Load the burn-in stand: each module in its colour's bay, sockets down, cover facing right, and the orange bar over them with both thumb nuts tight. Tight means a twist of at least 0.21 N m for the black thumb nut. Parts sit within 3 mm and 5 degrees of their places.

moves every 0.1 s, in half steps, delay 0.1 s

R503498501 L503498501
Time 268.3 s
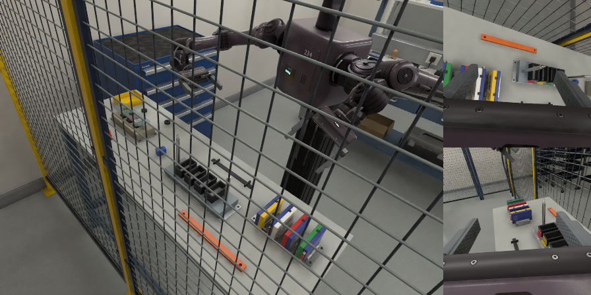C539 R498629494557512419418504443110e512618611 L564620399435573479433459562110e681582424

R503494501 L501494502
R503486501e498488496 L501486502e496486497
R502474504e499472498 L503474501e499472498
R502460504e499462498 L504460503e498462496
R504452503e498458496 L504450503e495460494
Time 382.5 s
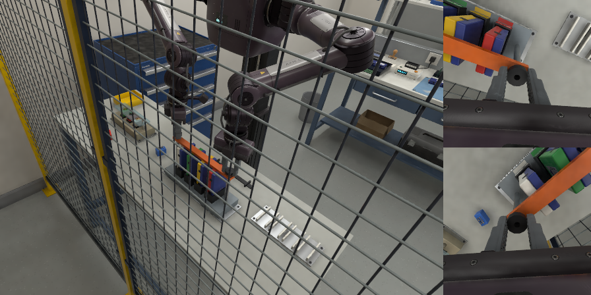C539 R474658463500600500517500401027e442546516 L520658418500600499589500455027e586557429

R502502504500544500500 L500502504500544500500
R502502504500588500500 L500502504500588500500
R502502504500604500500 L500502504500604500500e491492496
R502502504500606500500 L500502504500606500500
R502502504498606501500 L500502504500606500500
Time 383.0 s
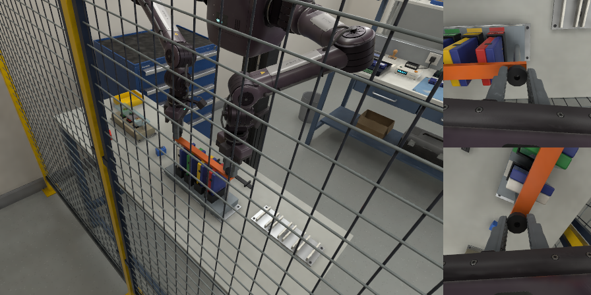C539 R474658463500600500465500406027e440551517 L521658418500600500555500416027e586556429

R502502504498604501500 L500502504500604500500e486490498
R502502504500604500500 L500502504500604500500
R502502504500606500500 L500502504500606500500
R502502504500606500500 L500502504500606500500
R503502505500606500500e499526503 L501502506500606500500
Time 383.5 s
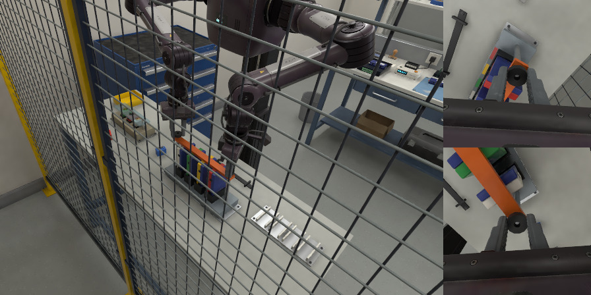C539 R474658462500600500402500479027e437560519 L521658418499600500460500408027e585553429

R503502505498606501500e502510499 L501502506500606500500
R503502505500604500500e504500496 L501502506500606500500e492502497
R503502505500604500500e505502497 L501502506498606501500e496512502
R503502505500606500500e504500498 L501502506498606501500
R503502505500606500500 L501502506498606501500
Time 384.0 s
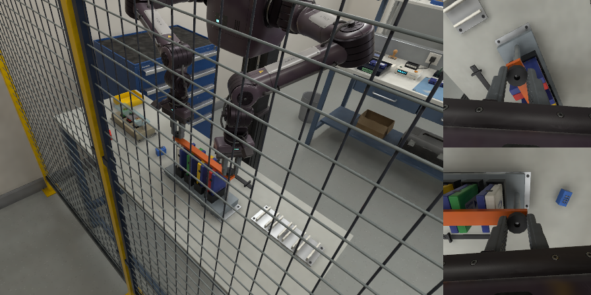C539 R474658462500600500429500571027e436563520 L520658418500600500401500485027e585553429

R503502505500606500500e504504498 L501502506500606500500
R503502505500606500500e504498496 L501502506500606500500e498506496
R502502504500604500500e504500498 L501502506500606500500
R502502504498604501500e504500496 L503502505500606500500
R502502504498606501500e504504498 L503502505500606500500e496506500
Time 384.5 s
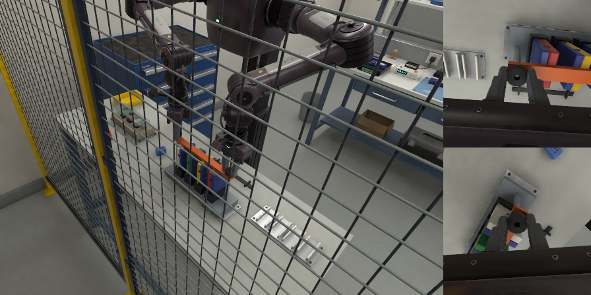C539 R474658463500600500521500598027e436563520 L520658418500600500434500575027e584553429

R502502504498606501500e504506498 L503502505500606500500
R502502504498606501500e501504502 L503502505500604500500
R502502504498606501500e503498496 L503502505500604500500e498506496
R502502504498604501500 L503500505500606500500
R502502504498604501500e502504499 L503500505500606500500
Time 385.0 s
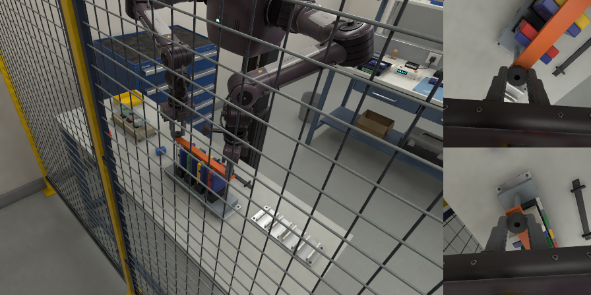C539 R474658463500600500594500535027e436563520 L520658418500600500527500596027e585553429

R502502504498598501500 L503500505500598500500
R502500504500562500500e504506498 L502500504500562500500
hold
R502500504500504500500
hold
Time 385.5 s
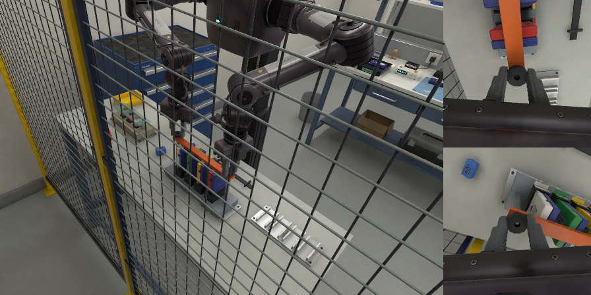C539 R474658463500600500595500470027e436564520 L520658418500600500582500558027e584552429

R502500504500500500514 L502500504500500500515
R502500504500500500510 L502500504499500498510
hold
hold
R499500503
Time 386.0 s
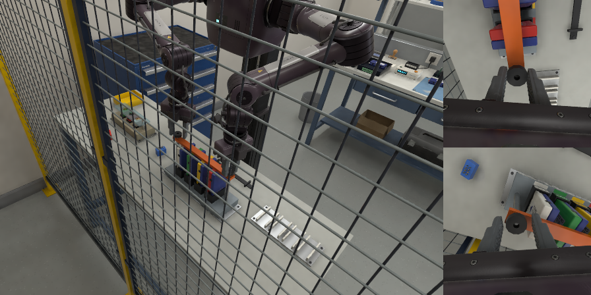C539 R475659463500600500595500469039e436564520 L520659418500600500582500558035e584552429

hold
R499498503500492500500 L499498503500492500500
R500498504500454500500 L500498504500454500500
R500498504500414500500 L502498504500414500500
R500498504500398500500e510470488 L502498504498396501500
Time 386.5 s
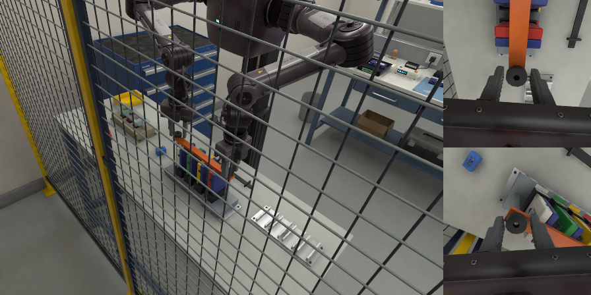C539 R474659463500600500600500493037e436563520 L520659419500600500565500576037e584553429

R501498502500394500500 L501498502498394501500
R499498503500394500500 L499498503500394500500
R499498503500394500500e513468489 L499500503500394500500
R500498504499394498500 L499498503500394500500
R500498504500394500500 L499498503500394500500e497508499
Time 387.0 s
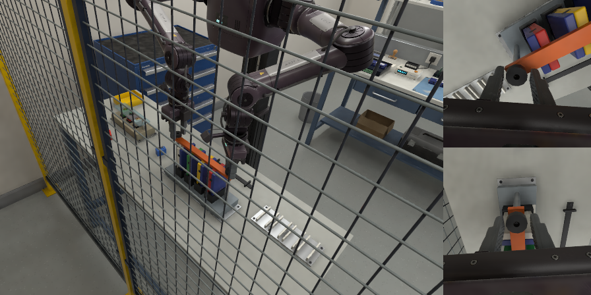C539 R474659463499600500558500581037e439555518 L520659418500600500470500595037e586556429

R499498503500394500500 L502498504500392500500
R501498502500394500500e523464488 L502498504500392500500
R500500504500392500500e520474490 L502498504500394500500
R500498504500392500500e509490496 L499498503500394500500
R499498503500394500500e502498499 L499498503500394500500
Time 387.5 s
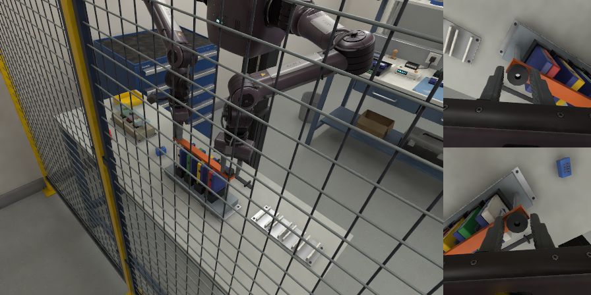C539 R475659463499600500461499592037e443546515 L521659418500600500403500524037e587558429

R499498503500394500500e500502500 L500498504500394500500
R499498503500394500500e500502500 L500498504500394500500
R499500503500394500500e502500499 L499498503500392500500
R502500504500394500500e505500497 L499498503500394500500e491502500
R502498504500394500500e503506496 L502498504500394500500
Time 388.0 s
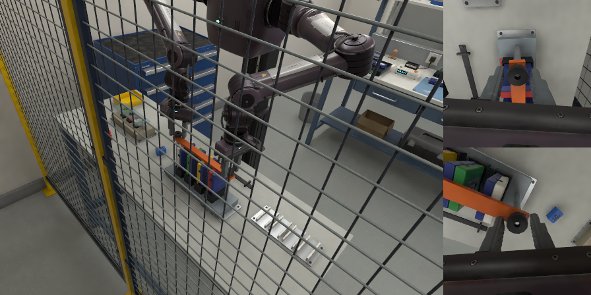C539 R474659463499600500401499515037e443545515 L520659418499600500430500429037e588561430

R500498504500394500500e500504500 L499498503500394500500
R499500503500394500500e498506501 L500500504502394499500
R499498503500394500500e503508496 L502498504502394499500
R499498503500394500500e504504496 L499496503500392500500
R500500504500394500500e502502499 L499498503500392500500
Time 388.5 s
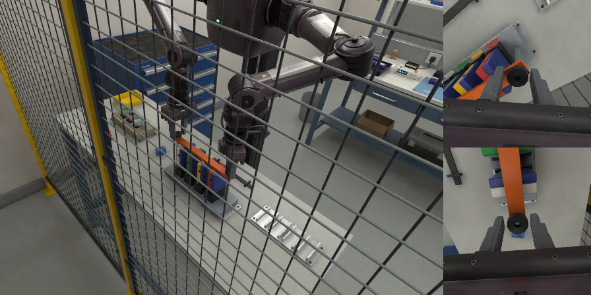C539 R474659463499600500436500423037e443546516 L521659418500600500524500403037e588562430

R500498504500392500500e500504500 L502500504500394500500
R501496502500392500500e505496497 L500498504500394500500
R502498504500402500500 L500498504500402500500
R500500504500440500500 L501498502500438500500
R500500504500480500500
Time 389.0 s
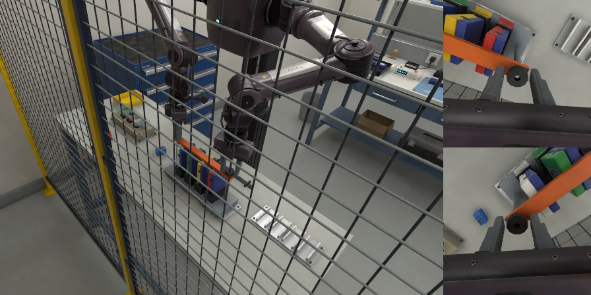C539 R474659463500600500525500403037e444544515 L520659418500600500593500463037e589564430

hold
R499498503500500500481 L498498505500500500481
R499498503
hold
hold
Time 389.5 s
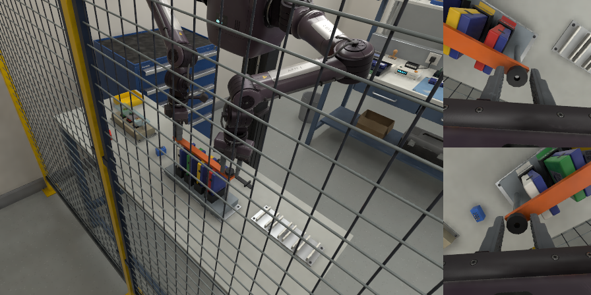C539 R474659463500600500529500404037e445543515 L520659418500600500594500467037e589564430

hold
hold
R500498504500508500500 L501498502500508500500
R500498504500546500500 L501498502500546500500
R500498504500586500500 L501498502498586501500
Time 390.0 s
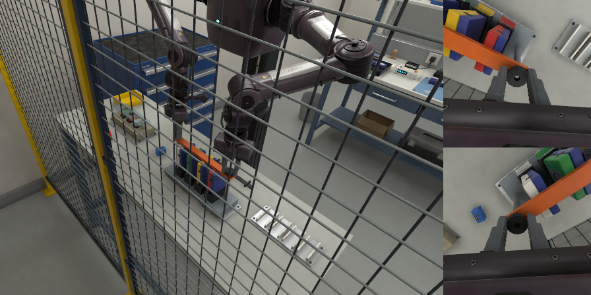C539 R474659463500600500522500402028e444543515 L520659418500600500592500460028e589564430

R500498504500602500500 L499498503498604501500e492494497
R500498504500606500500 L499498503500606500500
R500498504500606500500 L499498503500606500500
R500498504500606500500 L500498504498608501500e489494496
R500498504500608500500 L500498504498608501500
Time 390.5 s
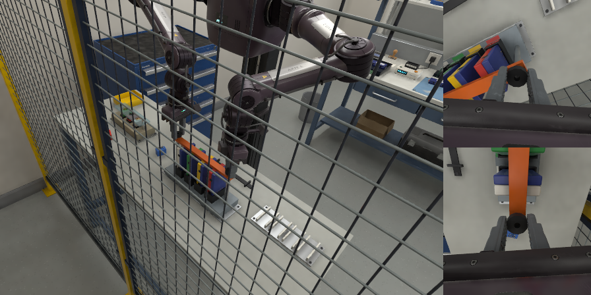C539 R474659462499600500431500427028e440552517 L521659418500600500517500402028e588563430

R501498506498606501500 L500498504498606501500
R501498506498606501500 L498498505498606501500
R503498505500606500500 L498498505498608501500e487490496
R503498505500606500500 L499498507498608501500
R503498505500608500500e504516498 L499498507498606501500
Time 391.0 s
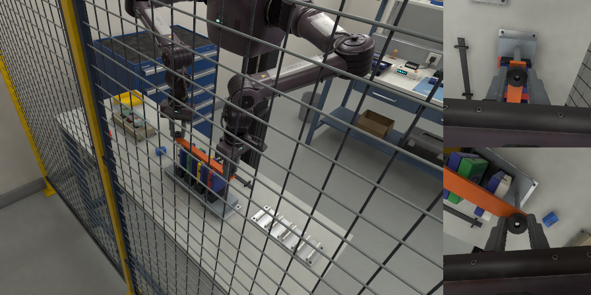C539 R474659462500600500402499521028e436561520 L521659418500600500425500434028e588560430

R503498505500608500500e504504498 L499498507500606500500
R503498505498606501500e504498496 L501496506500608500500
R503498505498606501500e504496496 L501496506500608500500e491488500
R503498505499606498500e504504496 L502496508500606500500
R503498505499606498500e504504496 L502496508500606500500
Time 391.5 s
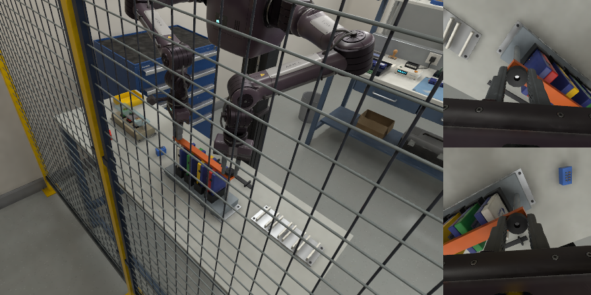C539 R474659462499600500468500595028e436563520 L520659418500600500405500530027e587558429

R504498504498606501500e503506501 L502496508500606500500
R504498504498606501500e506500495 L504496507500606500500
R504498503497606499500e504500496 L504496507500608500500
R504498503497606499500e504500496 L504496507499608498500
R504498503497608499500e502498499 L503496505499606498500
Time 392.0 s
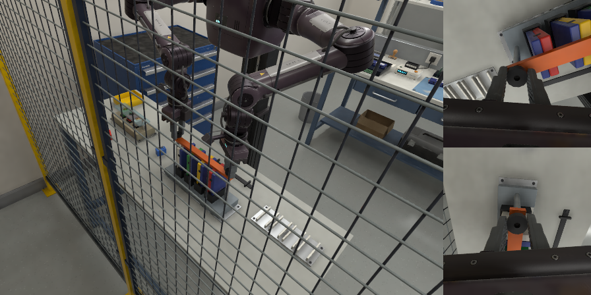C539 R474659463499600501564500577028e436563520 L520659418499600500476500597027e586556429

R504498503498606501500e504504498 L503496505499606498500
R504498503498606501500e504504498 L503496505500608500500
R502498504498606501500e504506498 L504496504500608500500
R502498504498600501500 L504496504500598500500
R502498504500562500500 L504496503499560498500
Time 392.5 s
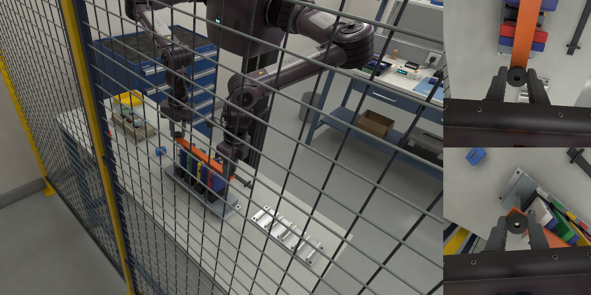C539 R474659463499600500599501487028e436564520 L520659418499600500570500571027e585554429

R502496504500522500500 L504496503499522498500
hold
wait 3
R501496502500498500514 L504496503500498500514
R501496502500498500509 L504496503500498500509
hold
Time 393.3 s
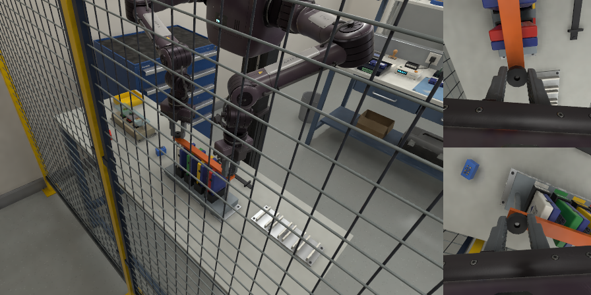C539 R474659463499600500595501469028e436566521 L520659418500600500582500557027e585553429

hold
R500500504
hold
hold
hold
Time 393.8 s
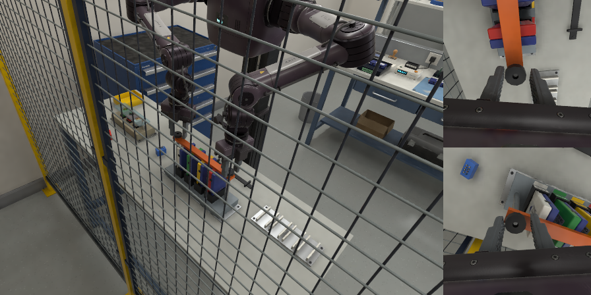C539 R475659463499600500595501469037e436566520 L521659418499600500581500558036e585553429

R500498504500476500500 L499498503500476500500
R500498504500434500500e506476490 L500498504500432500500
R502498504500404500500 L502498504499402498500e499506498
R502498504500394500500 L502498504500394500500
R502498504500394500500 L499498503500394500500
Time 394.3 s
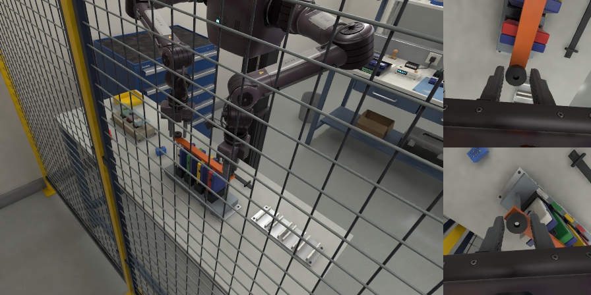C539 R474659463499600500599501513037e437562519 L521659418500600500549500587036e585554429

R499498503500394500500 L500498504500394500500
R499498503500392500500e513466489 L499498503500394500500e497506499
R500498504500392500500 L499498503500394500500
R500498504500394500500 L499496503500394500500
R499498503500396500500e519466488 L502498504500392500500
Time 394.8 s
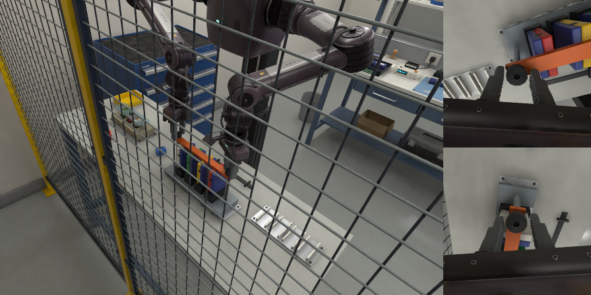C539 R475659463499600500540500592037e439553517 L520659418500600500451500587036e586556429

R499498503500394500500 L502498504499392498500
R500498504500392500500 L502498504500394500500
R500498504500394500500e510488497 L500500504500394500500
R499496503500394500500e504502498 L499498503500394500500e496510497
R499498503500394500500e500504500 L499498503500394500500
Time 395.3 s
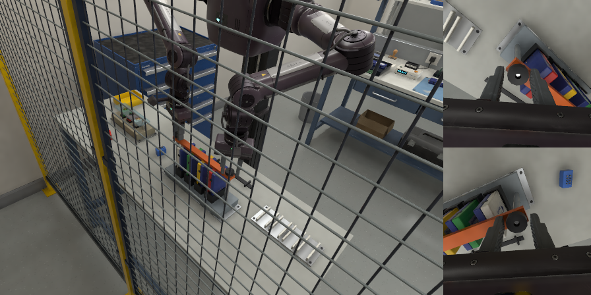C539 R474659463499600500443500582037e443545515 L521659418499600500400499503036e587559430

R499498503500394500500e504506496 L499496503500394500500
R500500504500394500500e506506495 L502498504500394500500
R502498504500394500500e502500499 L499498503500394500500
R502498504500394500500e500502500 L500500504502392499500
R501498502500394500500e502502499 L499498503500392500500
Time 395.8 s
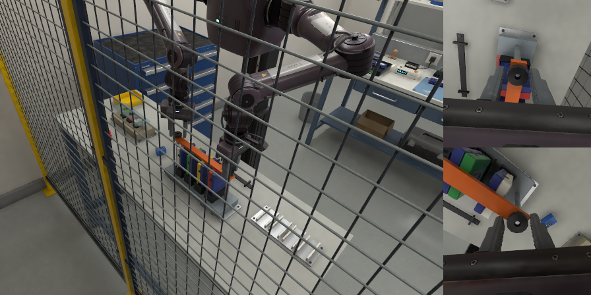C539 R474659463499600500400499494037e443545515 L521659418500600500445500417036e588561430

R499500503500394500500e504500498 L500498504500394500500
R500498504500394500500e504504496 L500498504500394500500
R500498504500392500500e501508497 L501496502500394500500
R499500503500392500500e502502499 L501498502500394500500
R499500503500394500500e505498497 L500500504500394500500
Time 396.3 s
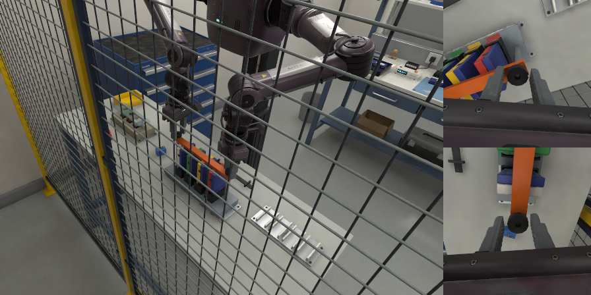C539 R474659463500600500453500412037e443545516 L520659418500600500543500410036e588562430

R499496503500394500500e504498498 L500498504500394500500
R500498504501418502500 L502498504500418500500
R500500504500462500500 L501498502500460500500
R502498504
R500498504500500500500
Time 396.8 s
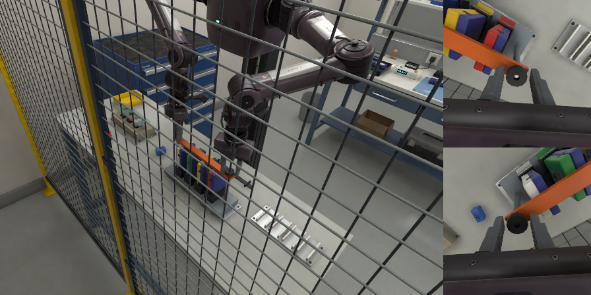C539 R474659463500600500529500404037e444544515 L521659418500600500594500467036e589564430

R499498503500500500481 L498498505500502500481
hold
hold
hold
hold
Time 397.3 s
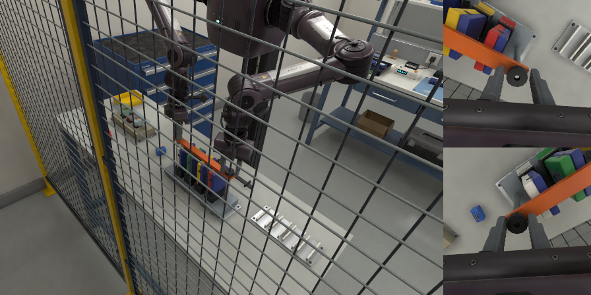C539 R474659463500600500529500404029e444544515 L520659419500600500594500466034e589564430

hold
R502498504500524500500 L501498502500524500500
R502498504500568500500 L501498502500568500500
R502498504500598500500 L501498502500596500500
R500498504500606500500 L499498503500604500500e494488496
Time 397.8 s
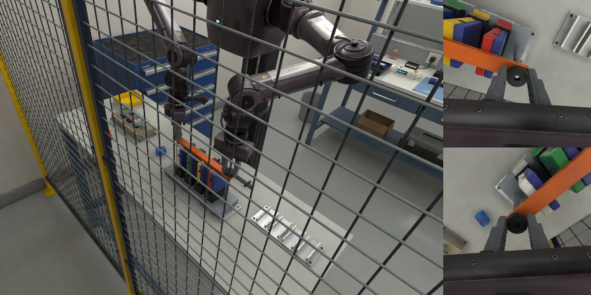C539 R474659463500600500506500400028e443546516 L521659418500600500583500445028e589564430

R500498504500606500500 L499496503500606500500
R500498504500608500500 L499496503500608500500
R500498504500606500500 L500496504500608500500
R502498504500606500500 L500496504500606500500
R503498505500606500500 L498496505500606500500e494488496
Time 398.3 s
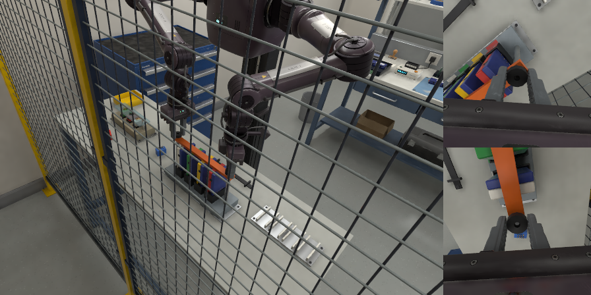C539 R474659462500600500418500443028e438556518 L521659418500600500497500400028e588562430

R503498505498606501500 L498496505500606500500
R503498505498606501500 L499496507500608500500
R503498505500606500500e503514501 L499496507500608500500
R503498505500606500500e505500497 L499496507500606500500
R503498505500608500500e506500495 L499496507500606500500
